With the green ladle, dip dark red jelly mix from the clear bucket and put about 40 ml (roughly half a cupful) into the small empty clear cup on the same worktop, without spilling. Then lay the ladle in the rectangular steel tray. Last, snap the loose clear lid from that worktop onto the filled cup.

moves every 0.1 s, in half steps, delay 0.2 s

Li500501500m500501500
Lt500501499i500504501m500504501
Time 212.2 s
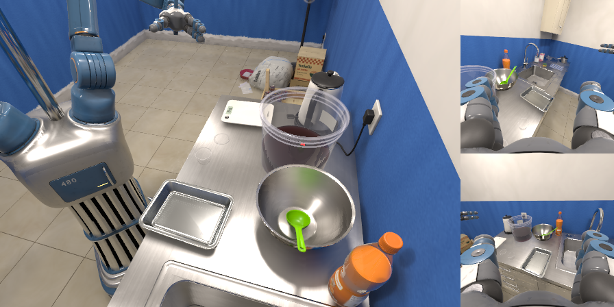C545 R374555337599507511510512401115t500428616i515570617m485570617e278518387 L454570452521507403405478478114t500572616i515429617m485429617e370539503

Li500519505m500519505
Lt500500499i500519505m500519505
Lt500496500i500508504m500508504
Lt500494501i500518502m500518502
Lt500492501i500520501m500520501
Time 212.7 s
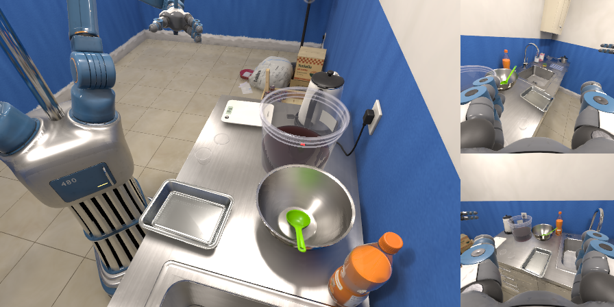C545 R374555337599507511510512401115t500428616i515570617m485570617e278518387 L454570452521507403405478478105t500572615i515444622m485444622e370539503

Lt500491501i500520501m500520501
Lt500490500i500519498m500519498
Lt500490500i500518497m500518497
Li500518496m500518496
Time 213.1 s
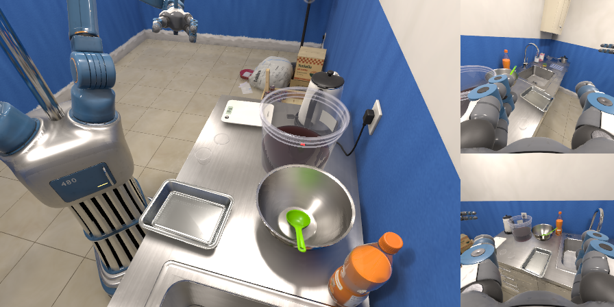C545 R374555337599507511510512401115t500428616i515570617m485570617e278518387 L454570452521507403405478478081t500564616i515460624m485460624e370539503

Li500515496m500515496
Li500514496m500514496
Li500513495m500513495
Li500513495m500513495e503492493
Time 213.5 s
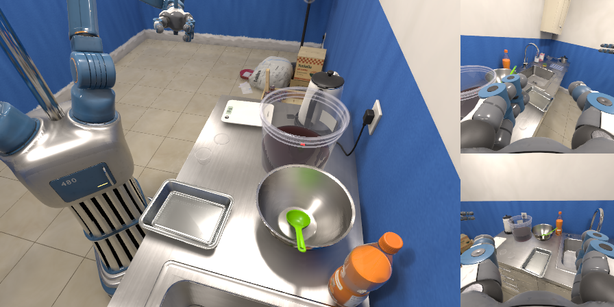C545 R374555337599507511510512401115t500428616i515570617m485570617e278518387 L454570452521507403405478478051t500555616i515481620m485481620e370539503

Li500513494m500513494e509478479
Li500512493m500512493e514470473
L503502493i500512492m500512492e516474474
L512508479504498498500i500512492m500512492e514482483
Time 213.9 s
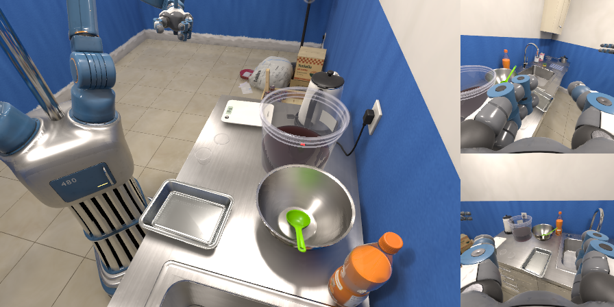C545 R374555337599507511510512401115t500428616i515570617m485570617e278518387 L454570452521507403405478478036t500554616i515495615m485495615e371535499

L520518459509494495500i500511492m500511492e514488488
L531526435512492492500i500510491m500510491e523488488
L539532419515490491500i500509491m500509491
L544536410519488489500
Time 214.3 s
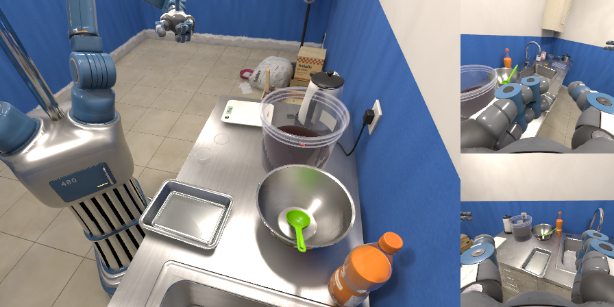C545 R374555337599507511510512401115t500428616i515570617m485570617e278518387 L456572447523510403405480475025t500554616i515506607m485506607e374533497

L545538408519486489500
L545538408517486488500
L545538408517488488500
L545538408519488489500i500501499m500501499
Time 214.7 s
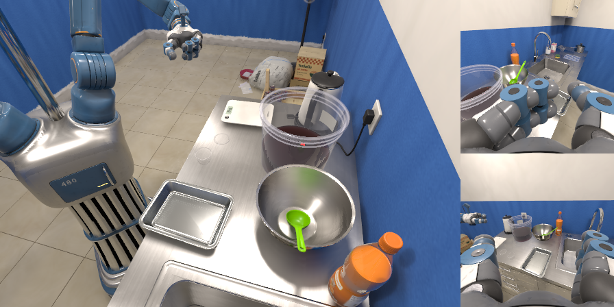C545 R374555337599507511510512401115t500428616i515570617m485570617e278518387 L467580426533520408407493465017t500554616i515515599m485515599e386530493

L547538407519486489500
L545538408519486489500e582490455
L543540409519488489500e578470409
L544540407520488488500e565454355
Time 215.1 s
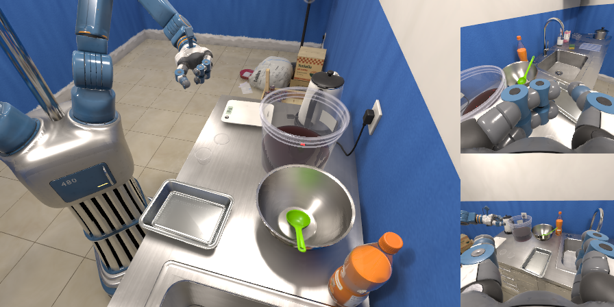C545 R374555337599507511510512401115t500428616i515570617m485570617e278518387 L477589406543529415410505456016t500554616i515516598m485516598e403529487

L546540404520486488500e546454314
L548538405517486488500e530470296
L548538408517486488500e516492300
L548536408518488487500
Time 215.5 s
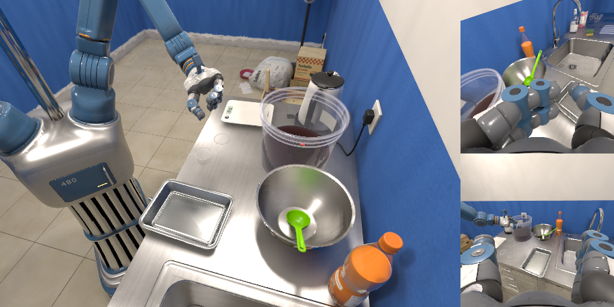C545 R374555337599507511510513401115t500428616i515570617m485570617e278518387 L487598386553537424415519451016t500554616i515516598m485516598e414520450

L547536407518488487500
L547536407517486488500
L545536405517488488500
L545536405517488488500
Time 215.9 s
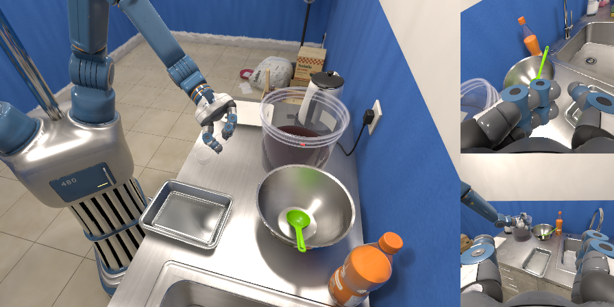C545 R374555337599507511510512401115t500428616i515570617m485570617e278518387 L497606366562542434422533447016t500554616i515516598m485516598e415526414

L547538407517486488500e476580370
L545538405517488488500e467598368
L546536404516488487500e465612380
L548536405516488487500e478618403
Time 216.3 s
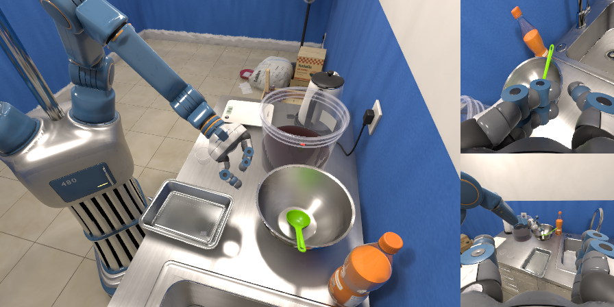C545 R374555337599507511510512401115t500428616i515570617m485570617e278518387 L507615346571545446430546446016t500554616i515516598m485516598e411543386

L550538415513490490500e499614430
L555536431509494492500e525600459
L553532450504496495500e541578484
L539522470501498498500e537550499
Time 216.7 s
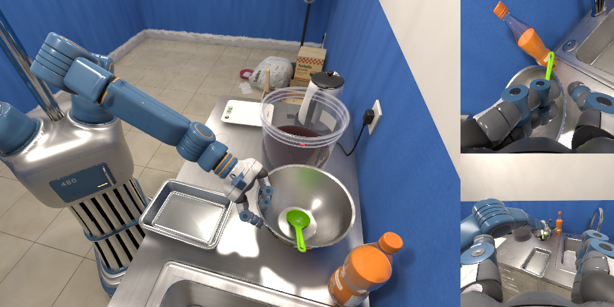C545 R374555337599507511510513401115t500428616i515570617m485570617e278518387 L517622329578545456437557447016t500554616i515516598m485516598e409561373

L525510484
L511502493
hold
hold
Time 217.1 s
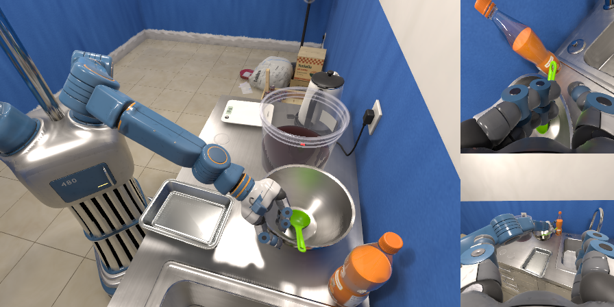C545 R374555337599507511510513401115t500428616i515570617m485570617e278518387 L526628321579545459439559447016t500554616i515516598m485516598e417573372

L500498500
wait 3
L513504493
L528512487
L537518486
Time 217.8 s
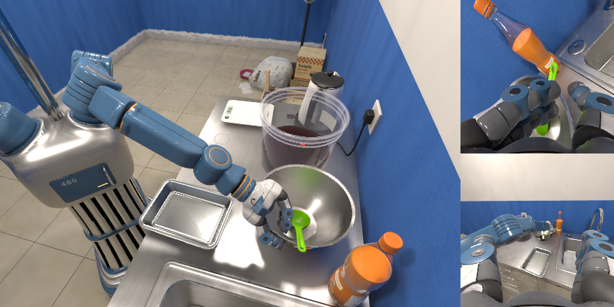C545 R374555337599507511510512401115t500428616i515570617m485570617e278518387 L526628321579545459439559447016t500554616i515516598m485516598e419574372

L538518484
L533514485500500497500
L528512487
L521512486500500500500
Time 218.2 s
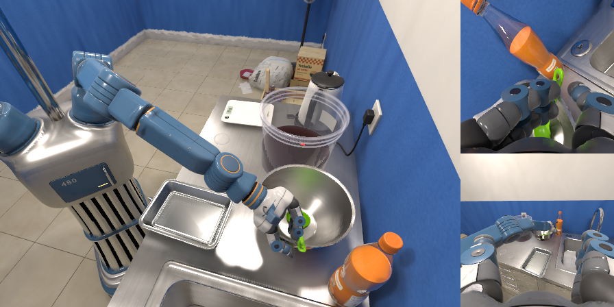C545 R374555337599507511510513401115t500428616i515570617m485570617e278518387 L533631317579545459439559447016t500554616i515516598m485516598e428578376

L519506492
L511502499
L503500500
hold
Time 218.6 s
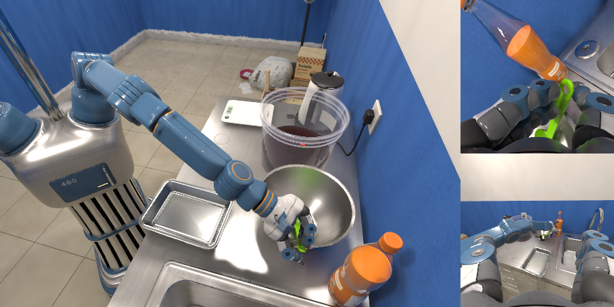C545 R374555337599507511510512401115t500428616i515570617m485570617e278518387 L539634315580544459440560447016t500554616i515516598m485516598e436586382

hold
Lt500492500
Lt500479500
Lt500489504
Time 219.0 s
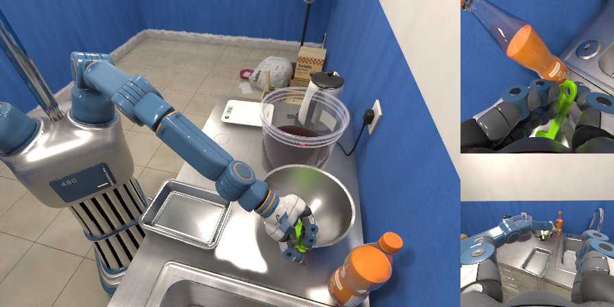C545 R374555337599507511510512401115t500428616i515570617m485570617e278518387 L539634315580544459440560447015t500554616i515516598m485516598e437586382

Lt500485502
Lt500482498
Lt500479496
Lt500479493
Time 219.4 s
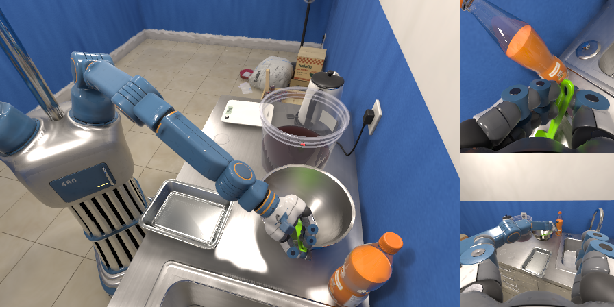C545 R374555337599507511510513401115t500428616i515570617m485570617e278518387 L539634315580544459440560447000t500537619i515516598m485516598e437586382

Lt500477490m500501498
Lt500477488i500501499m500504495
Lt500477488i500502498m500506492
Lt500477488i500503497m500509490
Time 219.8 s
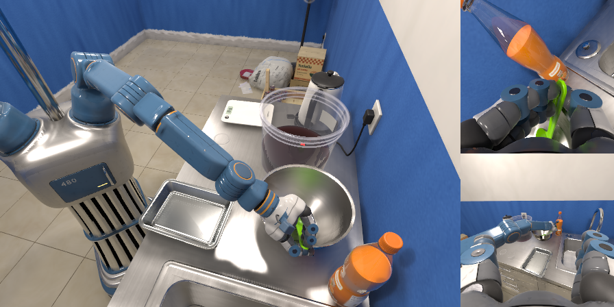C545 R374555337599507511510512401115t500428616i515570617m485570617e278518387 L539634315580544459440560447000t500529618i515515599m485513601e437586382

Li500503496
L500498500
L500484500
L502460501i500501499m500501497
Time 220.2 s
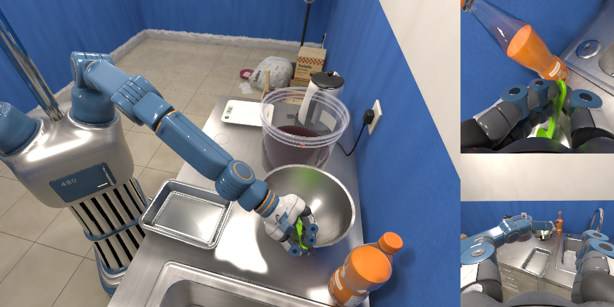C545 R374555337599507511510512401115t500428616i515570617m485570617e278518387 L539634315580544459440560447000t500528617i515515598m485515600e437586382

L502434507i500502499m500501496
L504412514500498500500i500503498
L503400515i500504497m500504492
L505396517502498501500i500505497m500507490
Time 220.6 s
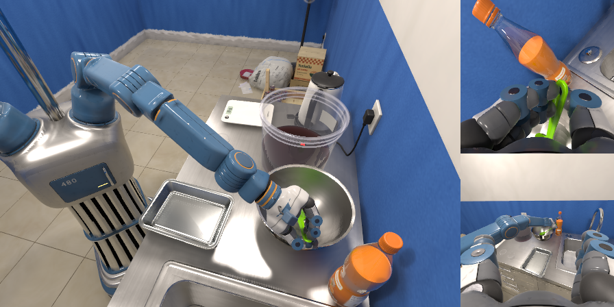C545 R374555337599507511510512401115t500428616i515570617m485570617e278518387 L539621316580544460440560446000t500527617i515515599m485513600e437577385

L505394517i500506496m500509489
L505392517500498500500
L505392517500498500500
L505396519502498501500
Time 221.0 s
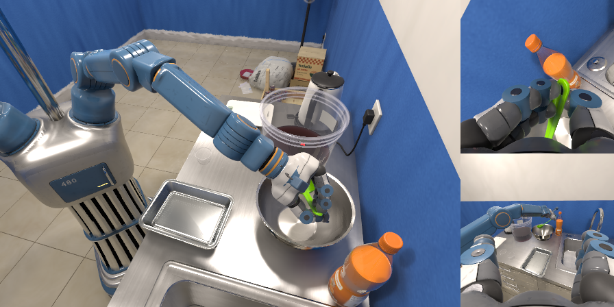C545 R374555337599507511510512401115t500428616i515570617m485570617e278518387 L540601319581544461441560446000t500528617i516517599m485514599e439567391

L509400530502496501500
L515408545502494501500
L521426563502492501500e501470524
L526448582503490503500e500458536
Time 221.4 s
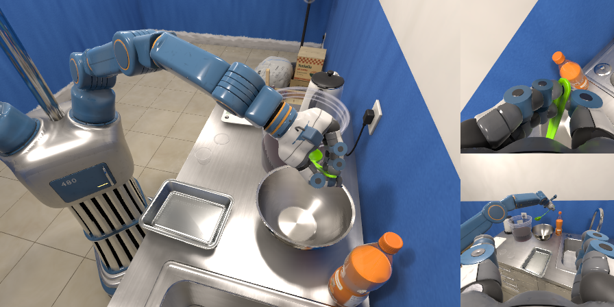C545 R374555337599507511510513401115t500428616i515570617m485570617e278518387 L542576326581545464442560445000t500529617i516518599m485515599e441561397

L527474594504488501500e501452547
L531496602504488501500e501456552
L531506602504488501500e501462550
L531510602505488504500e504470547
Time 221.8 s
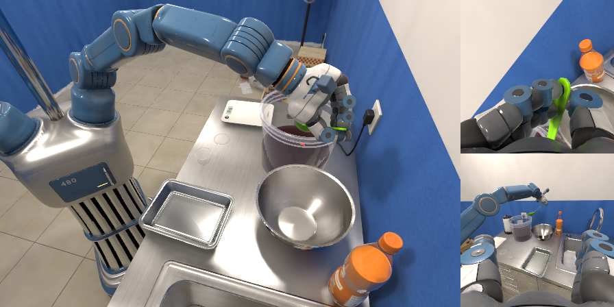C545 R374555337599507511510513401115t500428616i515570617m485570617e278518387 L547570342583547471445561442000t500529617i516518599m485515599e441554404

L531512602505488504500
L533512603504488501500
L531512602504488501500
L531510599503488503500
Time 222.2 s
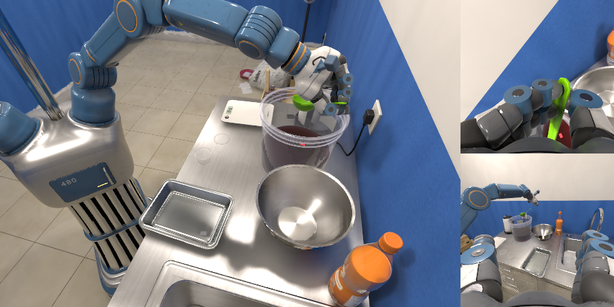C545 R374555337599507511510512401115t500428616i515570617m485570617e278518387 L554572365585549479450562439000t500529617i516518599m485515598e441547414

L529510592503488503500
L525510581503490503500
L516506559503492503500
L510502536
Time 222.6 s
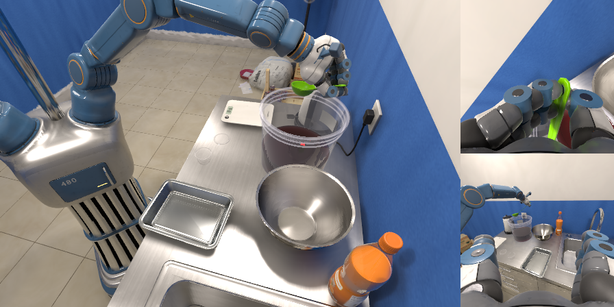C545 R374555337599507511510512401115t500428616i515570617m485570617e278518387 L561575388585551489455563436000t500529617i516518599m485515598e444545424

L503500515
L501500506
hold
hold
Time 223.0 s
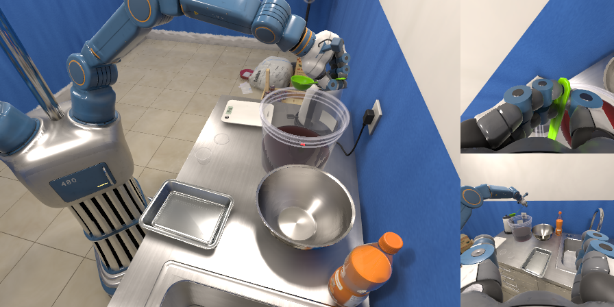C545 R374555337599507511510512401115t500428616i515570617m485570617e278518387 L563575393585551491455563436000t500529617i516518599m485515598e444545426

L500500500
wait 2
L496508499497504500500
L491516498493508502500
L487524500486514504500
L484534500483518505500
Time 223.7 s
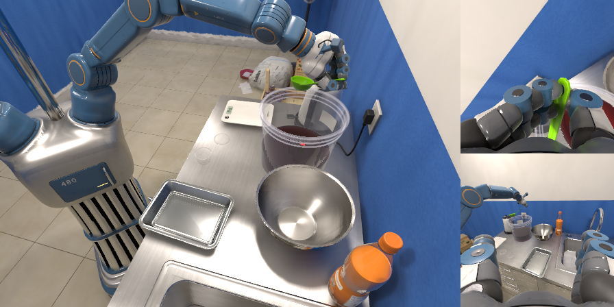C545 R374555337599507511510513401115t500428616i515570617m485570617e278518387 L562577392585552488454562436000t500529617i516518599m485515598e444544428

L483548499483520505500
L484560500485518506500e515510558
L490572500489512504500e517520542
L496582502
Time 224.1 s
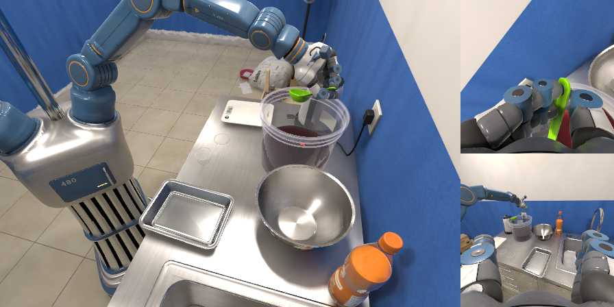C545 R374555337599507511510512401115t500428616i515570617m485570617e278518387 L559585392581552472444552436000t500529617i516518599m485515598e445544438

L497590497
L497588497
L499584502
L500576503
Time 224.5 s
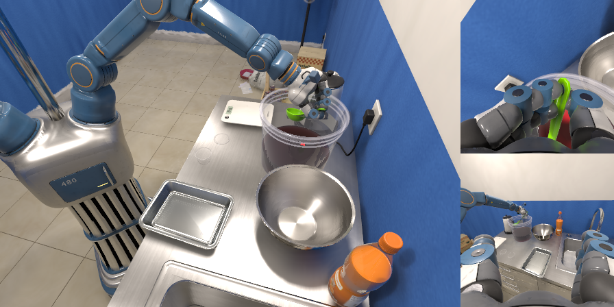C545 R374555337599507511510512401115t500428616i515570617m485570617e278518387 L558601392579552467441549436000t500529617i516518599m485515598e448547438

L499562502
L500548500
L500536500
L500526500
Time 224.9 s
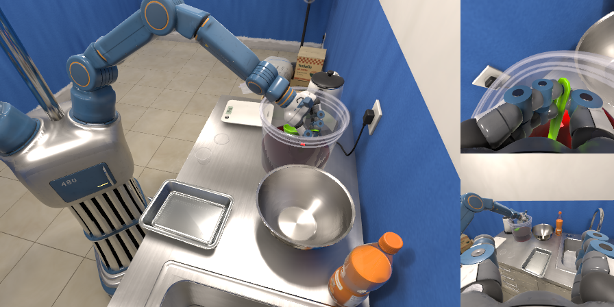C545 R374555337599507511510512401115t500428616i515570617m485570617e278518387 L558619392579552467441549436000t500529617i516518599m485515598e451554431

L499514502
hold
hold
hold
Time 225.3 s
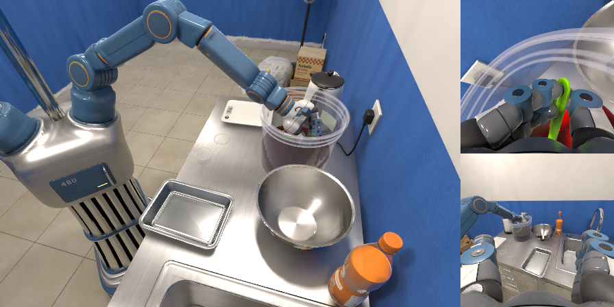C545 R374555337599507511510512401115t500428616i515570617m485570617e278518387 L558624392579552467441550436000t500529617i516518599m485515598e452555429

L501500498504500498500
L504500495507500495500
L504498495509500495500
L504492495509500495500
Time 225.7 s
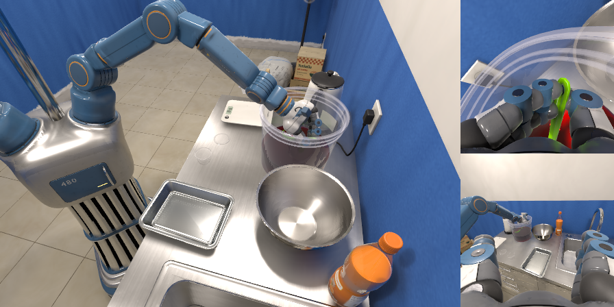C545 R374555337599507511510512401115t500428616i515570617m485570617e278518387 L558624392579552468441551437000t500529617i516518599m485515598e451555426

L503482497505500497500
L500474500
L499470502501500498500
L499470502
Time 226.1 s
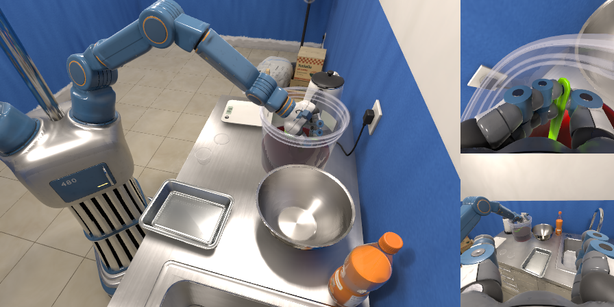C545 R374555337599507511510513401115t500428616i515570617m485570617e278518387 L559622391581551471443556440000t500529617i516518599m485515598e450554424

L500462500
L500448503
L499430502
L499416502
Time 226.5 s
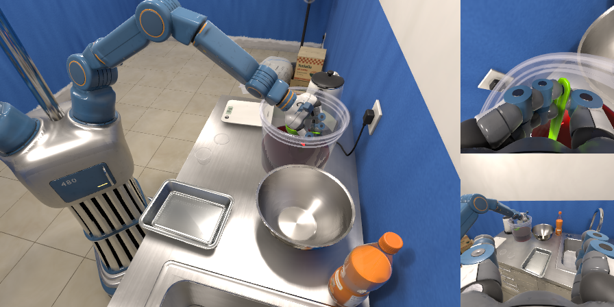C545 R374555337599507511510513401115t500428616i515570617m485570617e278518387 L559615391581551471443557440000t500529617i516518599m485515598e449552426

L500410500
L500408500e490480535
L500408500e490482525
L498410499e492486519
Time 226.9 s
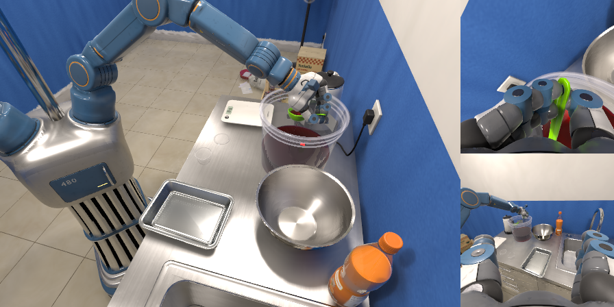C545 R374555337599507511510512401115t500428616i515570617m485570617e278518387 L559599391581551471443557440000t500529617i516518599m485515598e447546434

L499420502e493490512
L499432502
L500448500
L500466500
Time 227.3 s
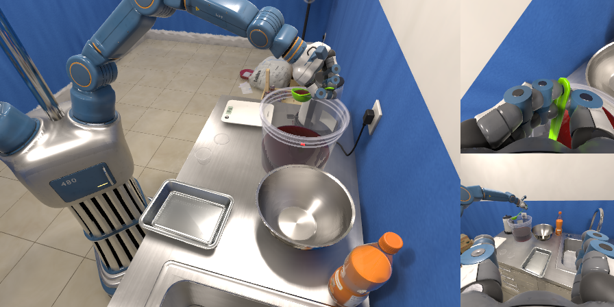C545 R374555337599507511510513401115t500428616i515570617m485570617e278518387 L559580391581551471443557440000t500529617i516518599m485515598e445543438

L500484500
L500494500
hold
hold
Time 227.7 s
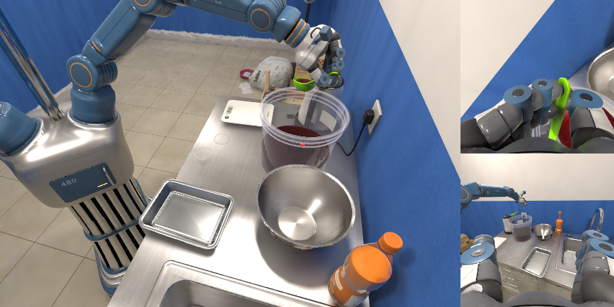C545 R374555337599507511510512401115t500428616i515570617m485570617e278518387 L559572391581551471443557440000t500529617i516518599m485515598e444543439

hold
hold
hold
hold
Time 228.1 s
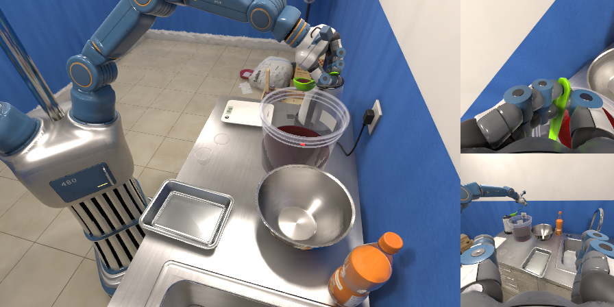C545 R374555337599507511510512401115t500428616i515570617m485570617e278518387 L559572391581551471443557440000t500529617i516518599m485515598e444543439

hold
hold
hold
hold
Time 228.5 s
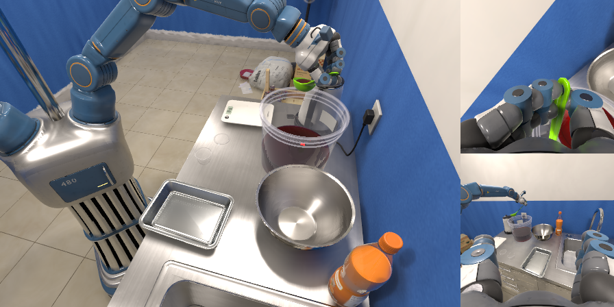C545 R374555337599507511510512401115t500428616i515570617m485570617e278518387 L559572391581551471443557440000t500529617i516518599m485515598e444543439

hold
hold
hold
hold
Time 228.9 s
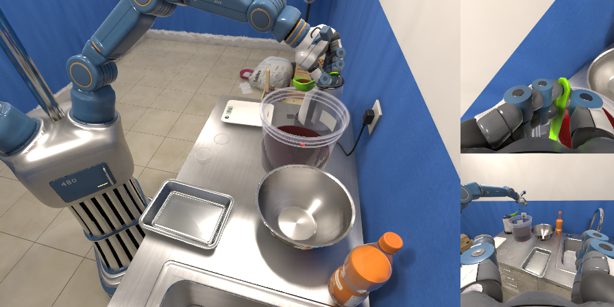C545 R374555337599507511510512401115t500428616i515570617m485570617e278518387 L559572391581551471443557440000t500529617i516518599m485515598e444543439

hold
hold
hold
hold
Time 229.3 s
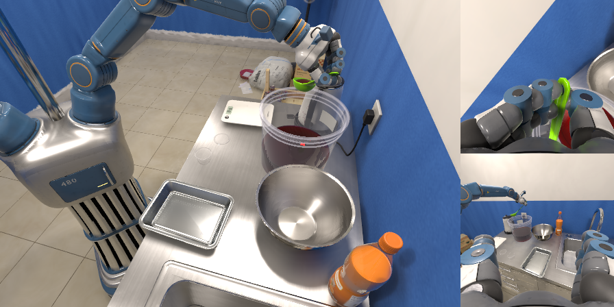C545 R374555337599507511510512401115t500428616i515570617m485570617e278518387 L559572391581551471443557440000t500529617i516518599m485515598e444543439

hold
hold
hold
hold
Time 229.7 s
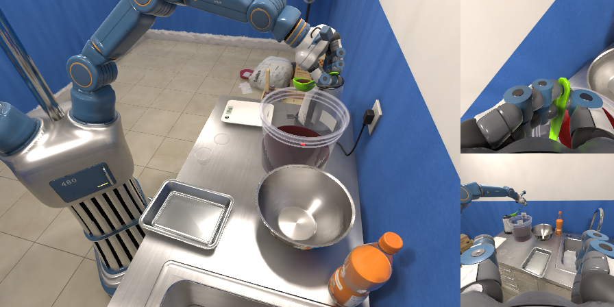C545 R374555337599507511510512401115t500428616i515570617m485570617e278518387 L559572391581551471443557440000t500529617i516518599m485515598e444543439

hold
hold
hold
hold
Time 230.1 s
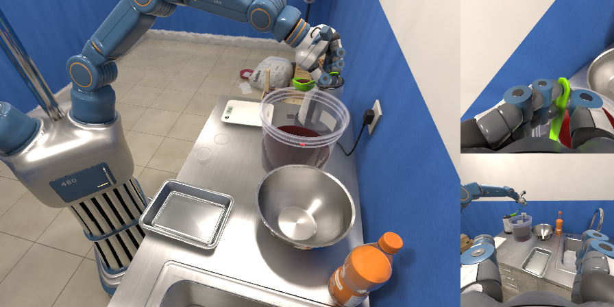C545 R374555337599507511510512401115t500428616i515570617m485570617e278518387 L559572391581551471443557440000t500529617i516518599m485516598e444543439

hold
hold
hold
hold
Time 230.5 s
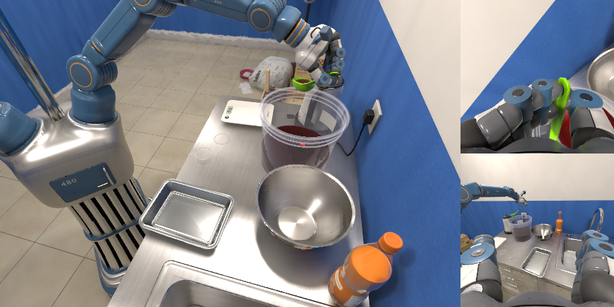C545 R374555337599507511510512401115t500428616i515570617m485570617e278518387 L559572391581551471443557440000t500529617i516518599m485516598e444543439

hold
hold
hold
hold
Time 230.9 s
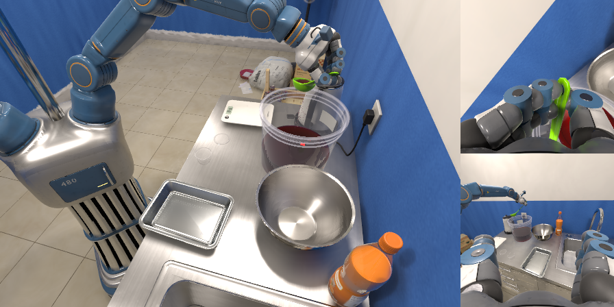C545 R374555337599507511510512401115t500428616i515570617m485570617e278518387 L559572391581551471443557440000t500529617i516518599m485516598e444543439

hold
hold
hold
hold
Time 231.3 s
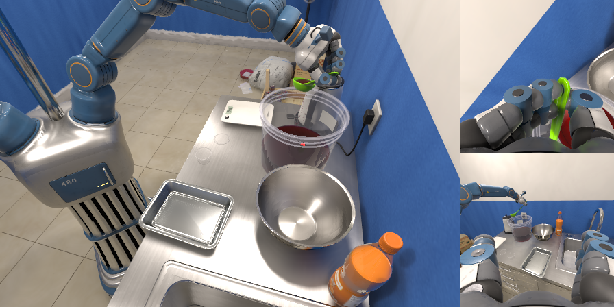C545 R374555337599507511510512401115t500428616i515570617m485570617e278518387 L559572391581551471443557440000t500529617i516518599m485516598e444543439

hold
hold
hold
hold
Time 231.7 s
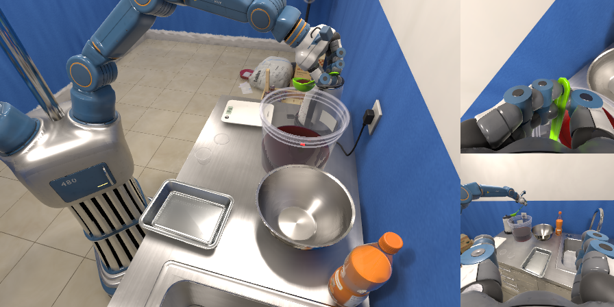C545 R374555337599507511510512401115t500428616i515570617m485570617e278518387 L559572391581551471443557440000t500529617i516518599m485516598e444543439

hold
hold
hold
hold
